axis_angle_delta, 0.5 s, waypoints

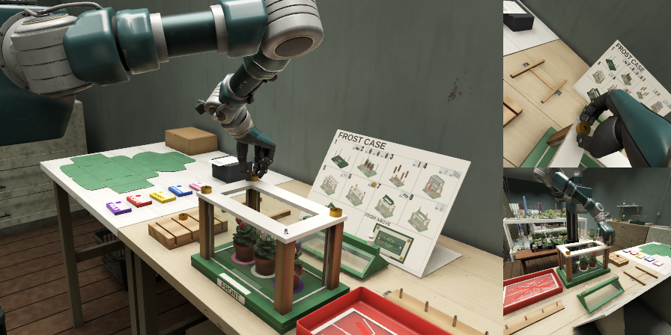R 535 -44 213, 1 0 -100, 99 12 1, 19, tips 15 31 124, 23 64 125, 6 65 125, -10 39 60, -21 39 54. Base. Camera -139 -849 565, 61 73 -30, 77 -64 1

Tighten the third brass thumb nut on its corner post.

position: 0.1 0.0 0.0; rotation: 0.01 0.00 -1.00 59.6; gripper: 0.4; thumb: 0.1 0.9 -0.2; index: 0.0 -0.5 -0.1; middle: 0.0 -0.6 -0.2; ring: 0.0 0.0 -0.2; little: 0.1 0.1 -0.1
base: 0.0 0.0 0.0
